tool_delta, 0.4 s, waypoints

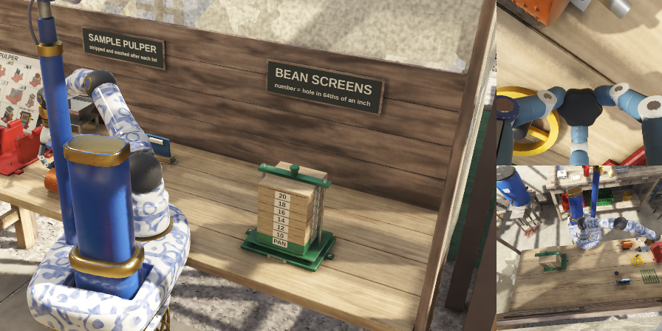R -651 1007 1862, -1 100 -1, -93 -1 36, 29, tips 0 -22 146, 20 12 146, -19 11 146. Base. Camera 1859, 1 47 88, 100 -3 0

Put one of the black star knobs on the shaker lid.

R500500484500500500486t500520490i475486486m525485485 B500500500
